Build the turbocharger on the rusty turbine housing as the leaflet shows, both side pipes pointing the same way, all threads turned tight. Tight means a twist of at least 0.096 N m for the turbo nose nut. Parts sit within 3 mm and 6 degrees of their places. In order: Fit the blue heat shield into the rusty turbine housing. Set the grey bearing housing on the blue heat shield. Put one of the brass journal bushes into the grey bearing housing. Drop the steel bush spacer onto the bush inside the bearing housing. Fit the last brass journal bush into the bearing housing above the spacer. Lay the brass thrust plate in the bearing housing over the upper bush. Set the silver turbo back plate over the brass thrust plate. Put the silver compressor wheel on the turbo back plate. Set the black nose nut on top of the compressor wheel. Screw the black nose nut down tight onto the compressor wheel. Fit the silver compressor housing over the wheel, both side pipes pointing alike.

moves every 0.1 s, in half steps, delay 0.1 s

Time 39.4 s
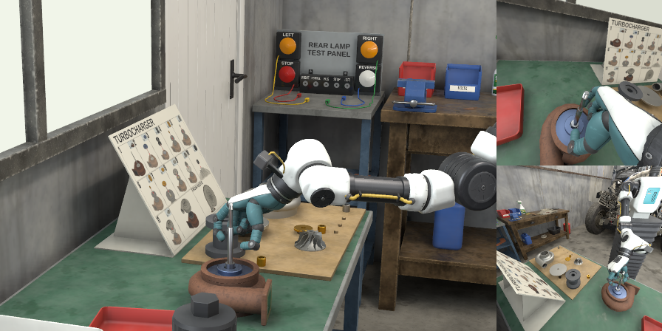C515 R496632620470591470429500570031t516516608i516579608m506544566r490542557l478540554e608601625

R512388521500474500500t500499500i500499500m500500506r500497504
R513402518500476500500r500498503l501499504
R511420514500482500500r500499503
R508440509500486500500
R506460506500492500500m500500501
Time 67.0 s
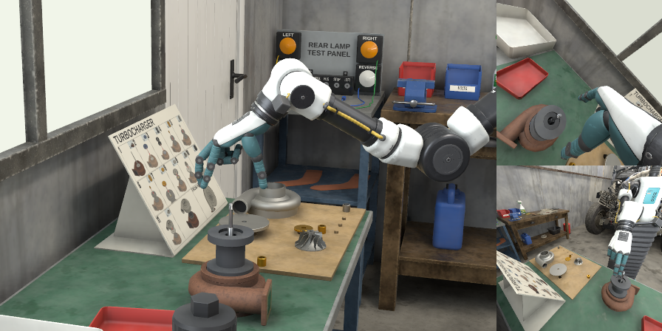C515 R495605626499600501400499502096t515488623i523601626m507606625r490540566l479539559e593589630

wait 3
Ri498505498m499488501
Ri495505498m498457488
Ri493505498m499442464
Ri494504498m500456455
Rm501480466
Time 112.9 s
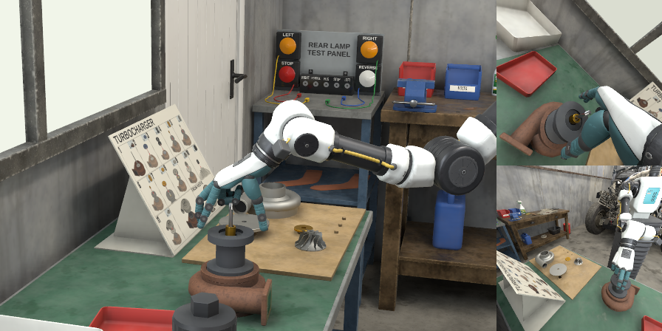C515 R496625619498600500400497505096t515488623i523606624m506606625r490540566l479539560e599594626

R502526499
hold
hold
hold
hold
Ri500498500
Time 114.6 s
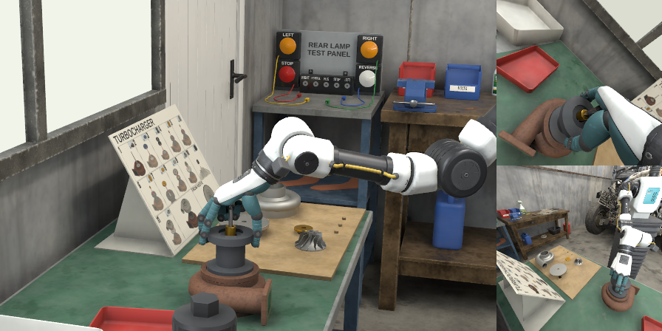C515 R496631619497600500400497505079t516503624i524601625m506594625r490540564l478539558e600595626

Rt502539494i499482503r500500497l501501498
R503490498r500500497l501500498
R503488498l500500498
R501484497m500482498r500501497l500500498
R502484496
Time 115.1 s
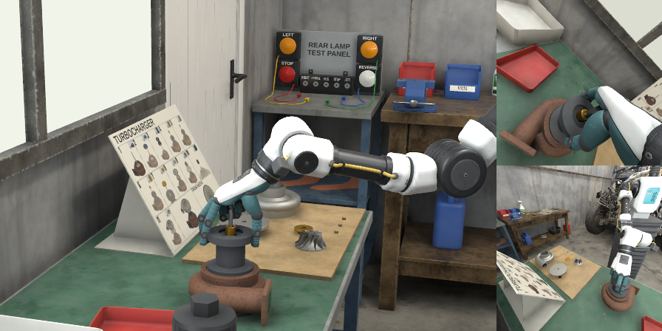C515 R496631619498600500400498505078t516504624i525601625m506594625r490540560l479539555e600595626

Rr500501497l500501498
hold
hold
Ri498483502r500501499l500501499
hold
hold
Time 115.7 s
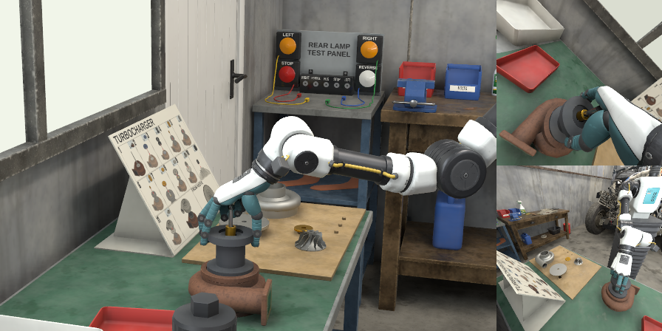C515 R496631619498600500400498505078t515504624i525600626m506594625r490541557l478541552e600595626

R501484497r500501499l500501499
hold
hold
hold
hold
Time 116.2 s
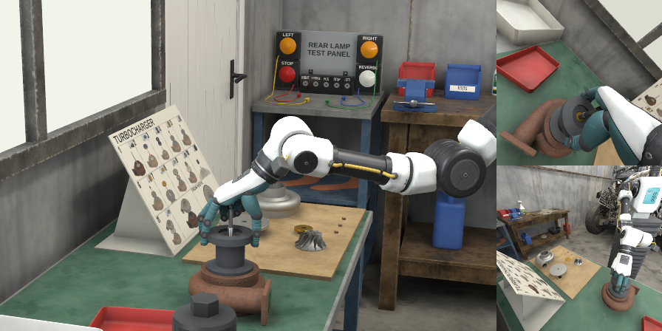C515 R496631619498600500400498505077t515504624i524599625m506594625r490542556l478542551e600595626

hold
hold
hold
hold
R503484501
hold
hold
hold
Ri498486503r499501500
hold
hold
hold
hold
R504484500
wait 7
R505484497
hold
hold
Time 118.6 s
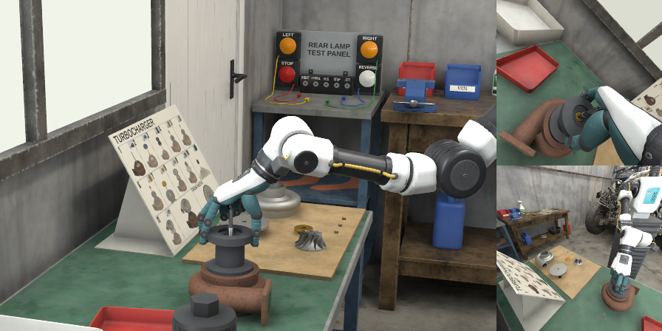C515 R496631619498600500400498505078t516504625i524601625m506594626r489543556l478542551e601595626

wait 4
R503490498
R503494498
R504498500
R504500500t500529497i498488502m501486499
R504502500500500500500t500510500i499496501m500495500
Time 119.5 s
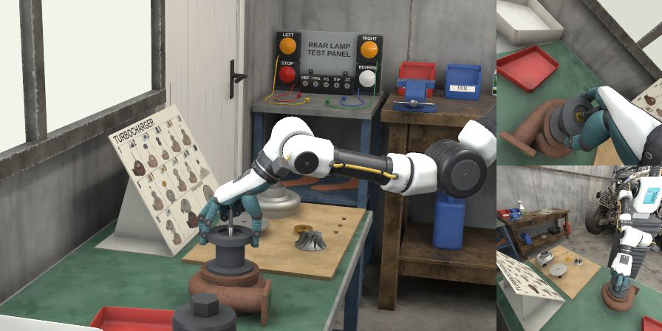C515 R496631619497600500400497505078t516504625i524601625m506594626r489543556l478542551e600595626

Rt500499500i500501500m500501500
Rt500497500i500503500m500503500
Rt500496500i500503500m500505500
Rt500484498i500502500m500512500r500498503l501498503
Rm500510500r501497504l501497504
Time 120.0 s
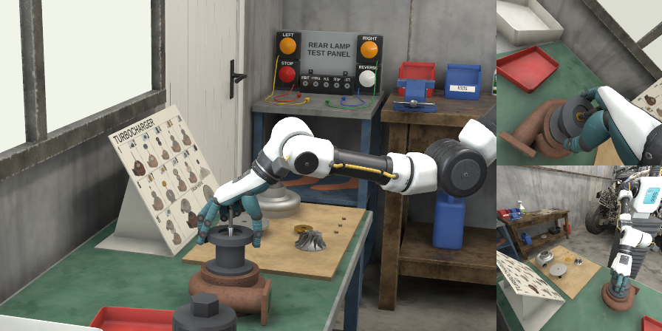C515 R496631619497600500400497505087t516500624i524606624m506597626r489543556l478542551e600595626

Rt500491498i499499500m501506499r501498506l500499504
Rt500499500l500499502
Rr500500503l500500502
R503496498r500500502
Ri499498500r500500502l501500502
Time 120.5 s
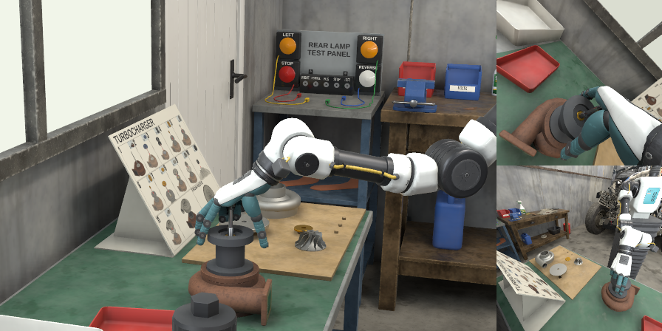C515 R496631619497600500400497505096t515487623i524607624m507607625r490540563l478540555e600595626

R503492498i499498501r500500502
R502468499i500498501r500500502l500500502
R502442499i500497501l500500502
R504420502
R506416506i500501500
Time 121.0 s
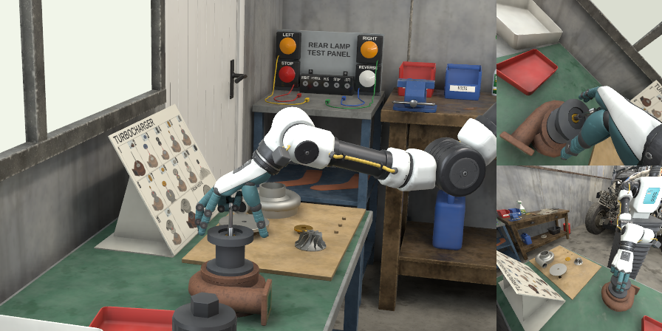C515 R496625619498600500400498505096t515487623i523604625m507607625r490540566l478540559e600595626

R511416514
R519424524
R522440524
R516454518
R510474508
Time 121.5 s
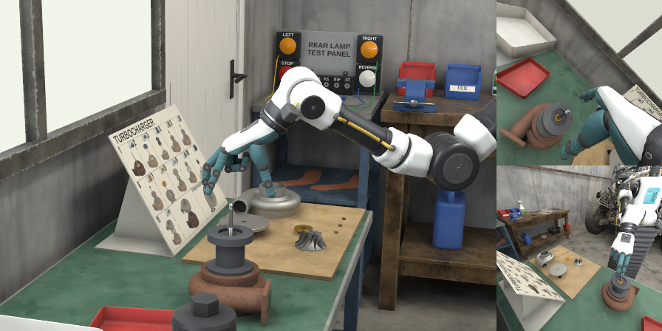C515 R499608623497600500400497505096t515487623i523606624m507607625r490540566l478540559e597593628

hold
hold
hold
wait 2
Ri499500500m499493501
Ri496500500m498467495
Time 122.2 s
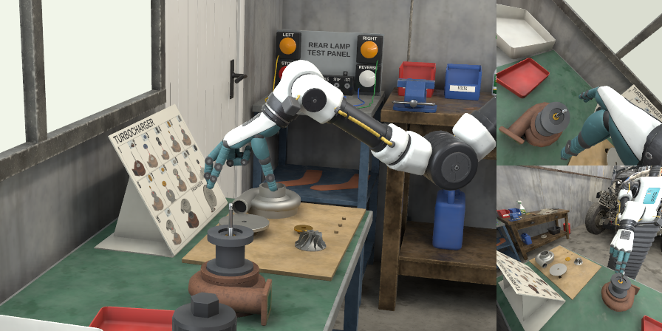C515 R500605625498600500400498505096t515487623i523606624m507607625r490540566l478540559e597592629

Ri494500499m499444473
Ri493500499m500448456
Rm504472460
Rm503492477
Rm500499490
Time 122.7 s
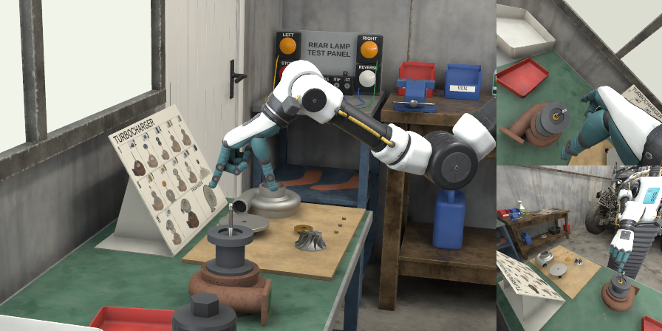C515 R500605625498600500400498505070t516488623i515602625m506544581r490540566l478540559e597592629

Rm500500495
Rt500505501i500495500
Rt500512501i500489500
Rt500514501
Rt499513500
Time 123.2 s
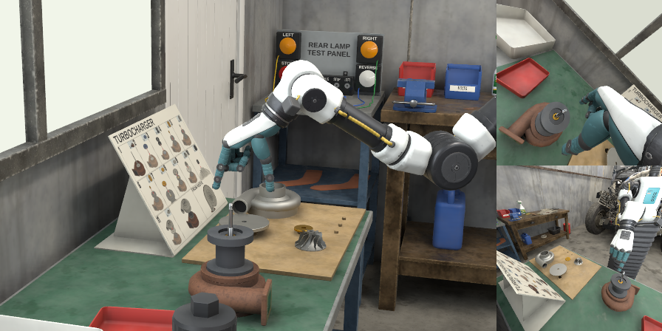C515 R500605625498600500400498505057t516496624i515592627m506544574r490540566l478540559e597592629

Rt499513500i500492499
Rt500513500i500488500
Rt500513500i500487500
Rt500511500i500488500
Rt500509500i500488500
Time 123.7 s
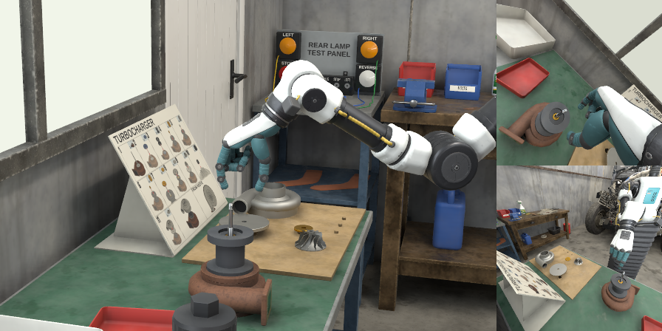C515 R500605625498600500400498505030t515516624i515578625m506544574r490540566l478540559e597592629

Rt500508500i500495500
Rt500507500i500495500
Rt500503500i500497500
Rt500499500i500499500
Rt501506499i501493499m500500499r500500499
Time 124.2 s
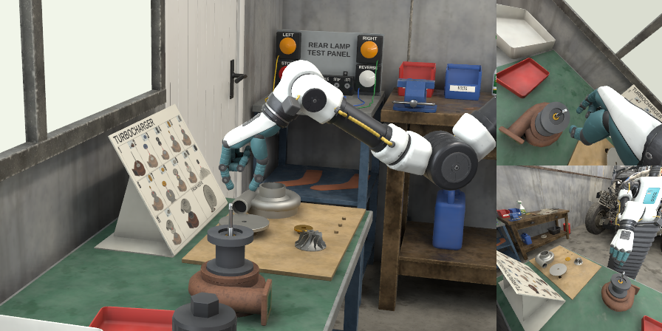C515 R500605625498600500400498505015t515525624i515568625m506544574r490540566l478540559e597592629

R502494499t500500499i500499500m500499500r500500501
R495488503t500506499i500494499m500500499r500500499
R487484506t500499500i499502500m500500501r500500501
R484492508t500499501
R484506505
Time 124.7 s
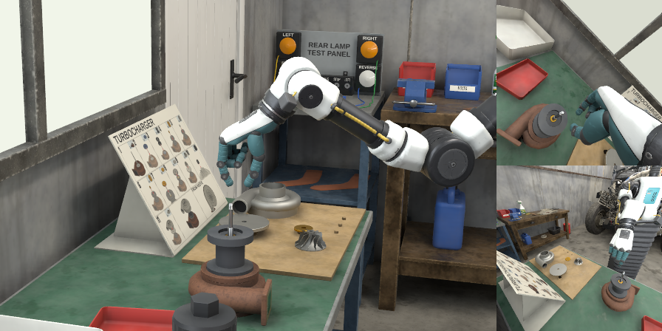C515 R498603626498600500400498505011t515528624i515565625m506544574r490540566l479540559e595591629

R492508502
hold
hold
hold
hold
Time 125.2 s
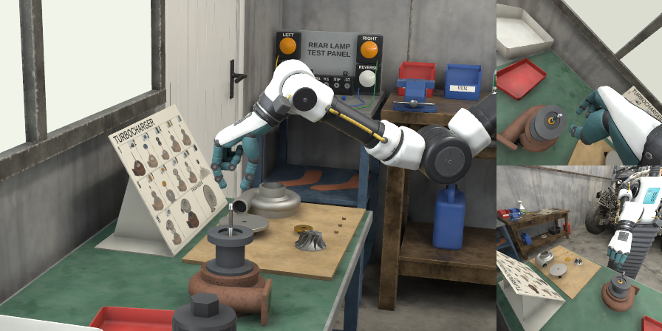C515 R496605626498600500400498505013t515527624i515566625m506544575r490540566l479540559e594590630

R502496499
hold
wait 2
R515506524498508501500t500494500i500507500
R528518551494516501500t500483500i500518500
R540530578492524502500
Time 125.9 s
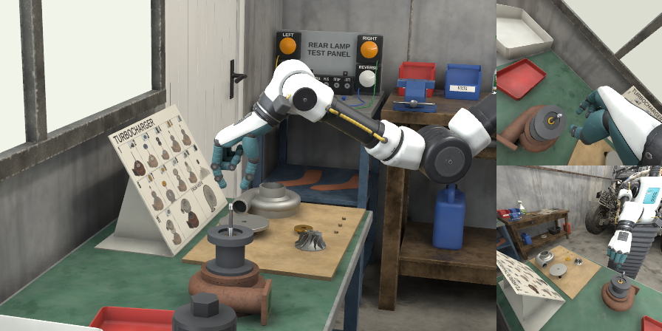C515 R496605627497600500400497507015t515526625i515568625m506544575r490540566l479540559e595590631

R544532588490528503500i500511500
R548538595490530503500
R549538597490530503500t500498500
R549538597490530503500
R549536597490532503500
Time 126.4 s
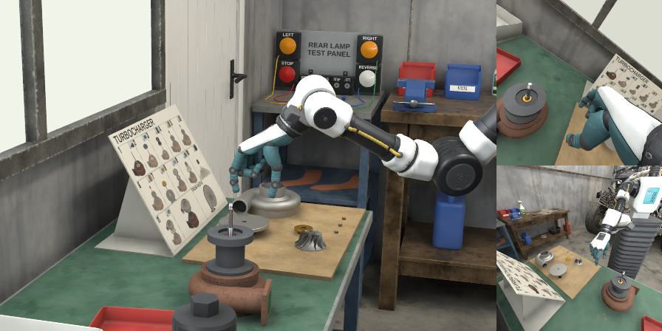C515 R506614648494600493404496528039t515510624i515584625m506544575r490540566l479540559e607601651

R548536595490532503500
R548536595491530505500
R549538597493530504500
R551538595491530505500
R551538595491530505500
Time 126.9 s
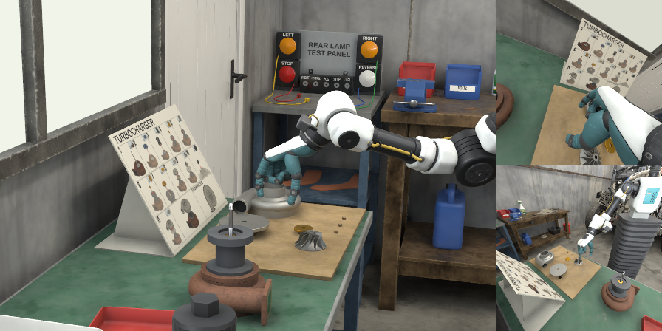C515 R519625675487598487417496556040t515509625i515584625m506544575r490540566l479540559e623601677

R549538597491530505500
R548538595491532505500
R548538595491532505500
R547536593492530507500
R546536591492530507500
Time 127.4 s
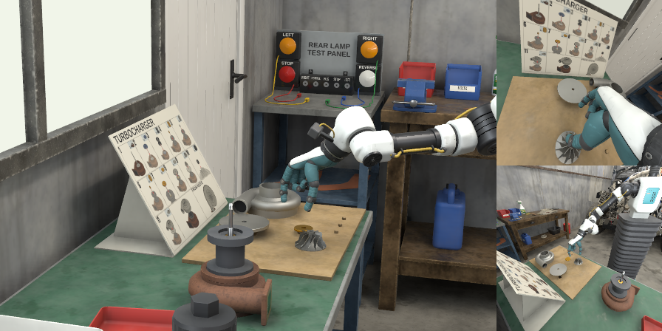C515 R531636700478596484435498576040t515509625i515584625m506544575r490540566l479540559e638589700

R543534582494528506500
R534526568496524505500
R527520552498518504500
R520512537497512502500
R511506519498506501500
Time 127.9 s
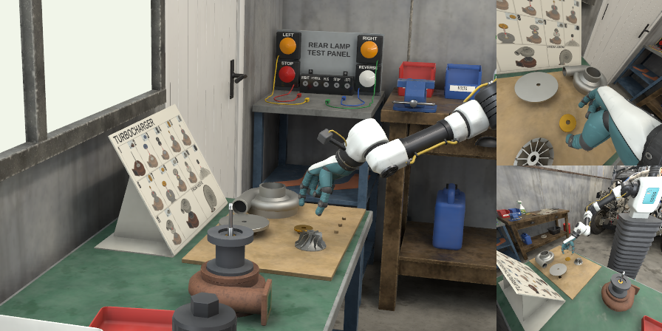C515 R540644720470594485454500589040t515509625i515584625m506544575r490540566l479540559e645578710

hold
hold
hold
hold
hold
R498496497
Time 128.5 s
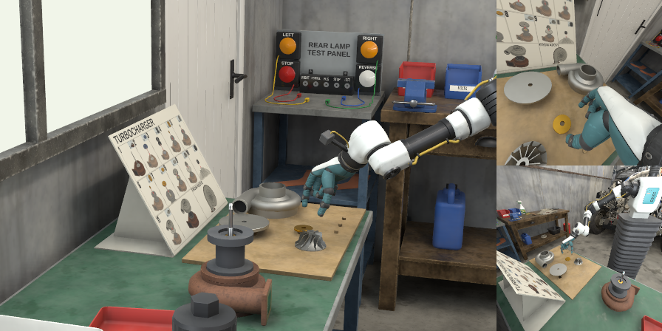C515 R541645722469594485456500590040t515509625i515584625m506544575r490540566l479540559e646576710

hold
hold
R501498497
hold
hold
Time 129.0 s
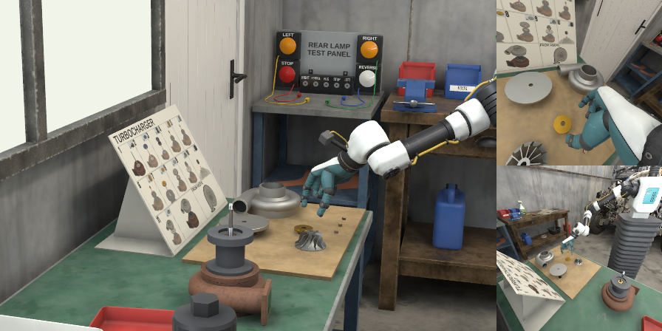C515 R541646722469594485456500590040t515509625i515584625m506544575r490540566l479540559e645577710

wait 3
R488512488
R477528481
R474538476
R480538482
R491534489
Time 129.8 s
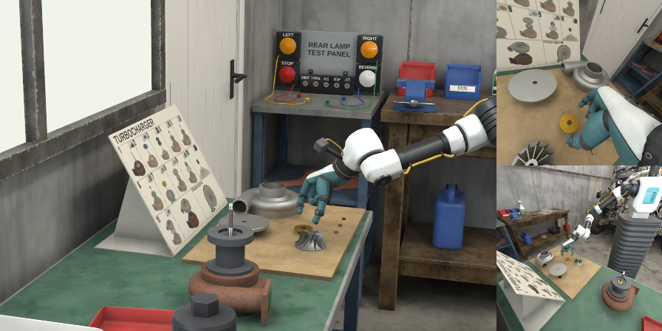C515 R538650720469594485456500590040t515509625i515584625m506544575r490540566l479540559e643587702

R497526495
R501514497
hold
hold
Rt500505500i500494500
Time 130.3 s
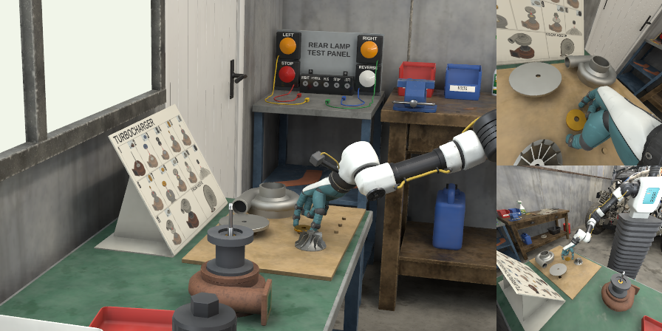C515 R536657718469594485456500590040t515509625i515584625m506544575r490540566l479540559e642594696

Rt500511500i500488500
Rt500511500i500488500
Rt500510500i500488500
Rt500502500i500499500
Ri500496499m500500499r500500499
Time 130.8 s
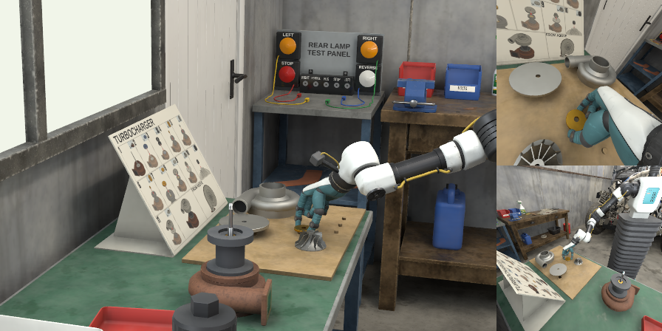C515 R536657718469594485456500590026t515518625i515574626m506544575r490540566l479540559e642594696

Rt501507498i501492498m500500497r500500497l500500498
Rt501508498i501490498l501500497
Rt501511498i501489498m500500497r500500497
Rm500500497r500500497l501501498
Rm500500497l500500498
Rm500500497r500500497l500500498
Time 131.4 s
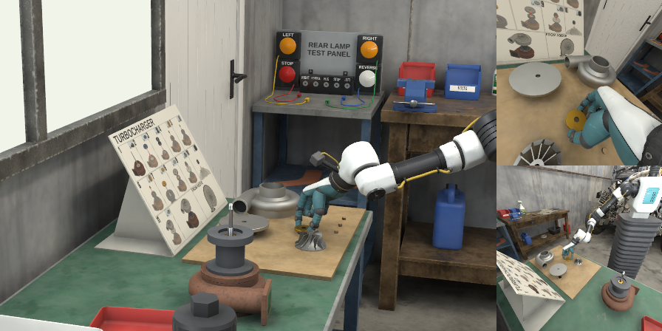C515 R536657718469594485456500590025t515518624i515572625m506544571r491540562l479540556e642594696

hold
Rm500500497r500500497l500501498
R501482497
R501458497m500500497r499501498l500501498
R498436489
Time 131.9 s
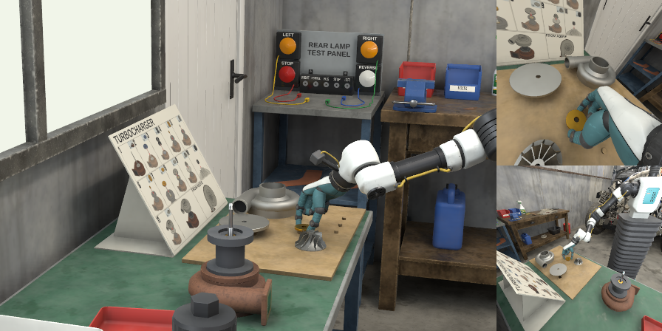C515 R536655718469594485456500590025t515518624i515572625m506544566r491540558l479541553e642593697

R494426475500498500500t500511499m500501497r500501499l500501498
R488428449500496500500
R481440423500494500500r500501499
R477450404500492500500
R474454399500492500500
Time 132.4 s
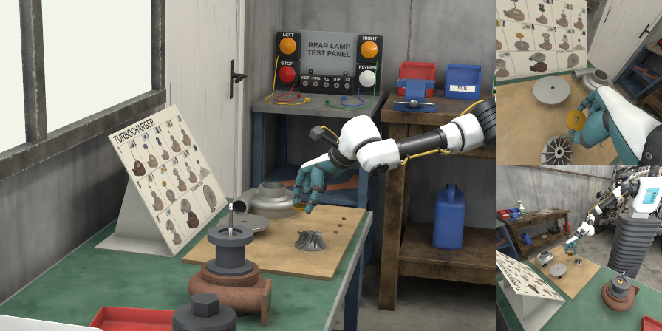C515 R534639707469594484453500588026t515518625i515572625m507545563r490541557l478542551e641587702

R473454397500492500500r499501499
R475456401500492500500
R475456401500492500500
R475454401500492500500
R474454399500492500500
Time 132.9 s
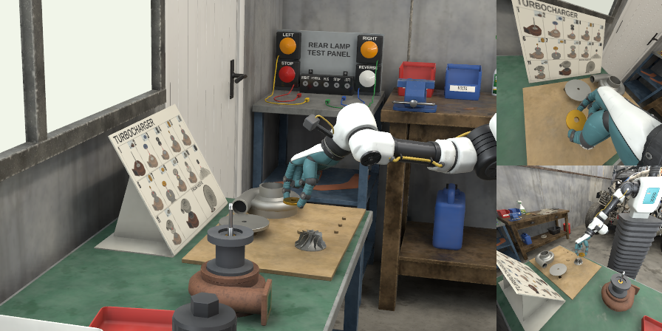C515 R527628681471594482447500585026t515518625i515572625m507545563r489542556l478542551e634601685

R474456399500492500500
R476456398500492500500
R477456400500492500500
R476454402500492500500
R476456402500492500500
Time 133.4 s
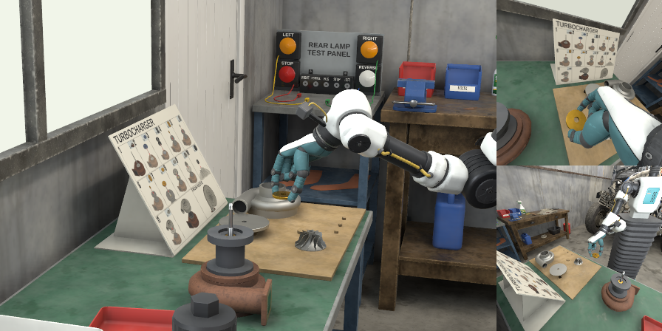C515 R520618656472594480442500581026t515518625i515572625m507545563r489542556l478542551e622608657

R478458410500492500500
R483464422500494500500
R486470438498494501500
R491478454
R496484470
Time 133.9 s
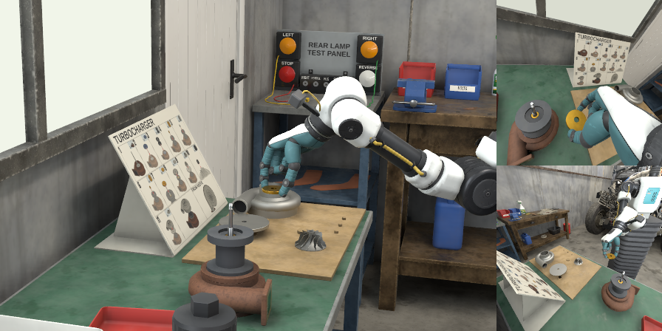C515 R515609636473594478437500577026t515518625i515572625m507545563r489542556l478542551e613606634

hold
hold
hold
hold
hold
R504496500
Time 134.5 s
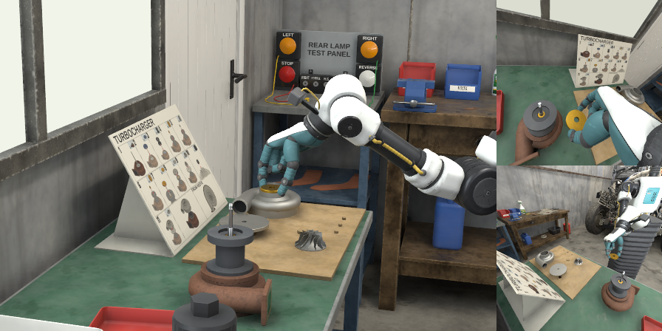C515 R514608634473594478437500577026t515518625i515572625m507545563r489542556l478542551e612605630

hold
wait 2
B501496504
B503485516
B507472531
B510463542
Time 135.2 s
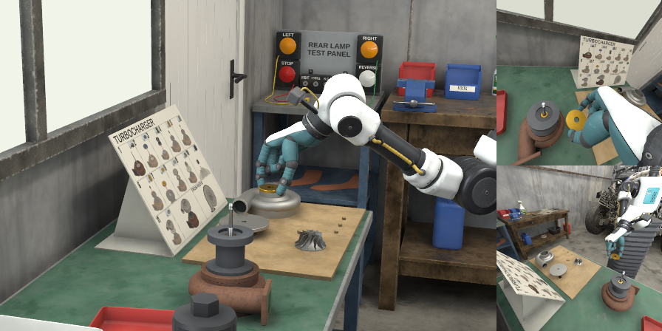C515 R513607631474594477434500576026t515518625i515572625m507545563r489542556l478542551e610605632

B510462543
B508469533
B504483518
hold
hold
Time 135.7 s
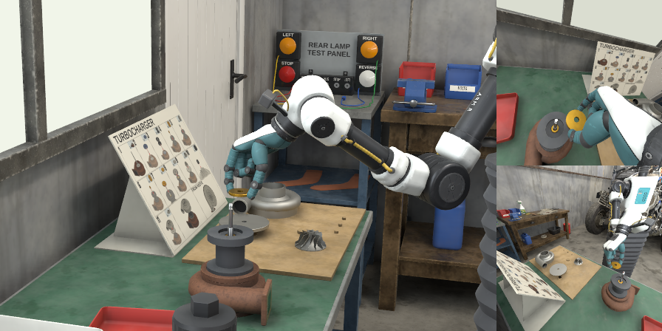C515 R499609629477594474427501568026t515518625i515572625m507545563r489542556l478542551e598605638

hold
hold
hold
hold
hold
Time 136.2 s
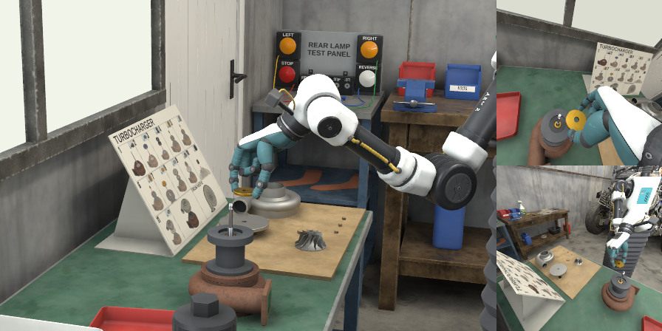C515 R501608627477594474427500568026t515518625i515572625m507545563r489542556l478542551e598605638

hold
hold
hold
hold
hold
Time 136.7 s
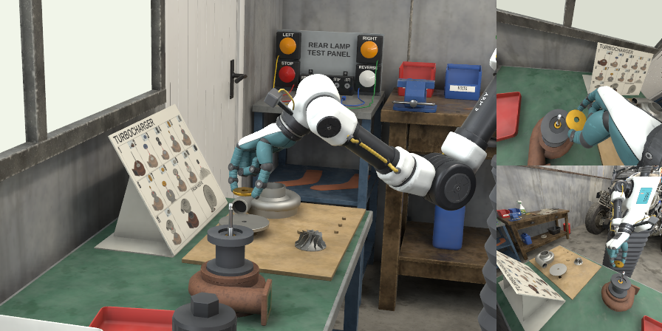C515 R501608627477594474427500568026t515518625i515572625m507545563r489542556l478542551e598605637

hold
hold
hold
R488498481
R474502465
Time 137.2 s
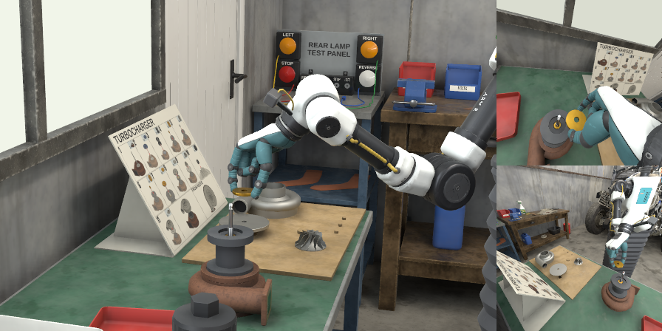C515 R501608627477594474427500568026t515518625i515572625m507545563r489542556l478542551e598605637

R470502461
R478502468
R488502483
R499504494
R503506501
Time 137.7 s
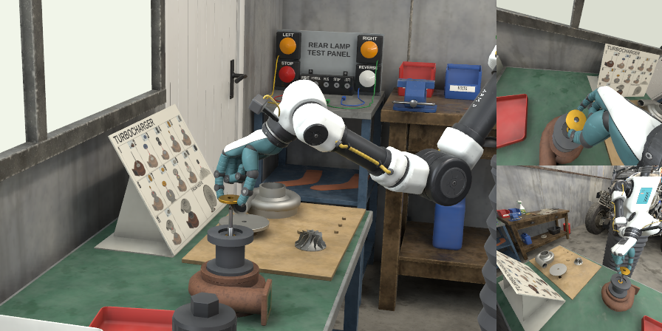C515 R495610620477594475427500568026t515518625i515572625m507545563r489542556l478542551e595601632

R504512500
R502522499
R501532497
R502536499
R504534498
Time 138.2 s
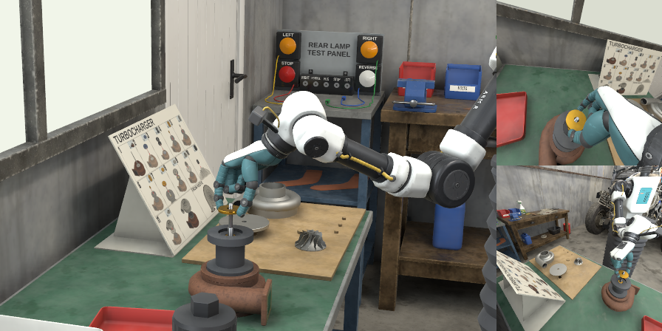C515 R495616620477594474427500568026t515518625i515572625m507545563r489542556l478542551e596603632

R504526498
R504520498
R502516499
R502512499t500508499i501493499
R502504499t500503500i500497500
